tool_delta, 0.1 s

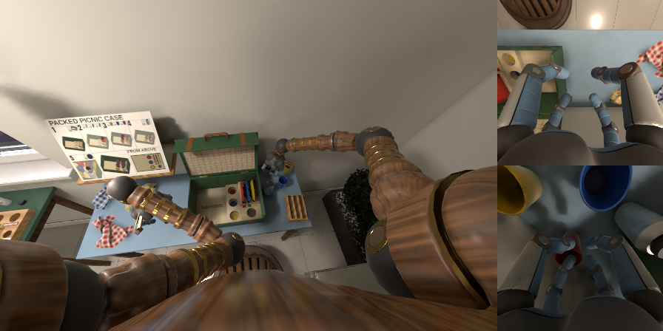R 151 985 594, -13 99 6, -95 -10 -31, 34, tips 0 -27 179, 27 0 179, 0 27 179, -26 0 179. L -419 785 231, 0 100 0, -61 0 -79, 65, tips 0 42 179, 42 0 179, 0 -42 179, -42 0 179. Base. Camera 1083, 0 84 54, 100 0 0

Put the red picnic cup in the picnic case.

R501499505500500500501t500500501i500500500m500500501r500500500 L500500500500500500501t500500500i500500500m500500500r500500500 B500500500
